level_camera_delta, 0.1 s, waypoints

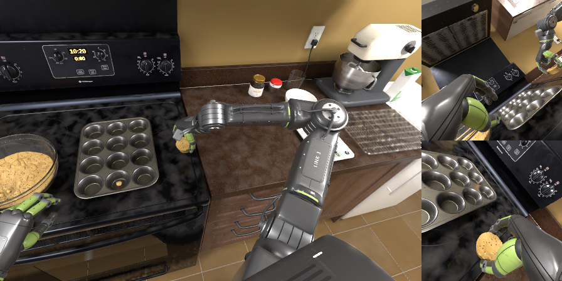R -32 580 514, 0 100 0, -64 0 76, 47, tips 15 16 124, 24 78 125, 6 77 125, -10 41 61, -21 40 55. L -326 529 234, 14 57 81, -8 82 -57, 23, tips 15 -28 124, 23 -66 125, 6 -65 125, -10 -40 66, -21 -39 60. Camera 1570, 7 73 68, 100 -10 0

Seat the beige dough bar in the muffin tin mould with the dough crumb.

R482486489500499500485t500503500i500499500m500499499r500500500l501500501 L499501501500500500499t500500499i500500500m500500500r500500499l500500499
